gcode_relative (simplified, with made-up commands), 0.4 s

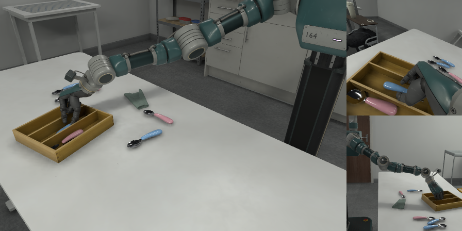R 724 -533 37, 37 7 -93, 22 -98 1, 17, tips 15 17 124, 16 54 126, 6 44 74, -10 40 67, -22 39 60. Camera 1033 264 535, -61 -59 -52, -70 72 1

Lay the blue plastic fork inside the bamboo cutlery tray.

G91 G1 X-0.1 Y0.5 Z18.3 A0.0 B0.0 C0.0 S17.8
